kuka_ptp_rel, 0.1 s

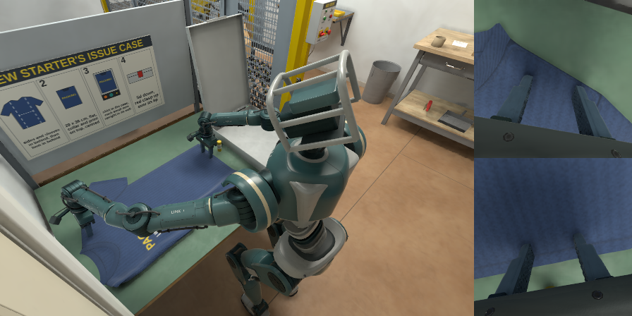R joints 82 -10 -98 34 -87 78 -53, 572 45 15, 0 4 -100, 99 13 0, 50. L joints 65 56 -57 36 62 -82 75, 484 655 18, -2 19 -98, 99 12 0, 50. Torso joints 346. Base. Camera -257 502 907, 56 -44 -70, -61 -79 2

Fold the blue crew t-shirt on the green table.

R: PTP_REL {A1 -0.14, A2 -0.16, A3 -0.03, A4 -0.34, A5 -0.02, A6 -0.07, A7 -0.18}
L: PTP_REL {A1 0.07, A2 -0.30, A3 -0.01, A4 -0.67, A5 -0.06, A6 0.24, A7 -0.32}
